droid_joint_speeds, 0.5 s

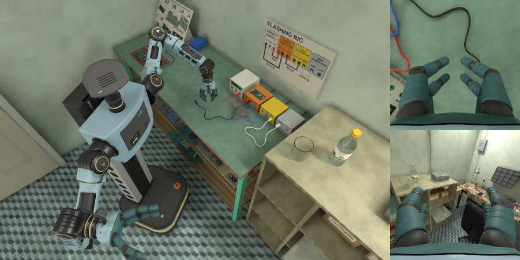R joints 20 56 44 121 -98 75 -100, 456 -411 471, 96 28 -7, 29 -94 18, 112, tips 19 -66 131, 19 66 131, -19 66 131, -19 -66 131. L joints 48 122 -67 126 102 -64 30, 275 469 74, 3 -4 -100, -91 -42 0, 20, tips 19 18 131, 19 -18 131, -19 -18 131, -19 19 131. Torso joints 655. Base. Camera 687 -510 1157, -29 53 -80, 92 39 -7

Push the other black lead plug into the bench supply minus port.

[0.00, 0.00, 0.00, 0.00, 0.00, 0.00, 0.00, 0.00, 0.000, 0.000, 0.000, 0.000, 0.000, 0.000, 0.000, 0.000, 0.000, 0.000, 0.000, 0.000, -0.08, 0.31, -0.31, 0.28, -0.16, 0.36, 0.62, 0.82, 0.000, 0.000, 0.000, 0.000, 0.000, 0.000, 0.000, 0.000, 0.000, 0.000, 0.000, 0.000, 0.000, 0.000, 0.000, 0.000]
